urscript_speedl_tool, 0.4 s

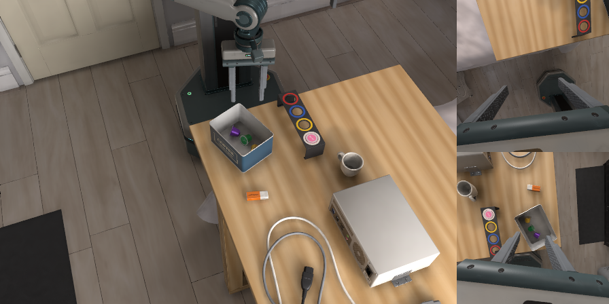R 22 965 844, -2 99 -12, -100 -3 -6, 64. L 356 927 1190, 0 100 0, -97 0 -26, 128. Camera 1187, -2 83 56, 100 3 0

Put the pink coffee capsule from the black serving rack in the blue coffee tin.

speedl(in_tool([0.035, -0.232, 0.110, -0.01, 0.11, 0.19]), a=5) # right
rq_move(151) # right
speedl(in_tool([0.000, -0.001, 0.000, 0.00, 0.00, 0.00]), a=5) # left
rq_move(0) # left
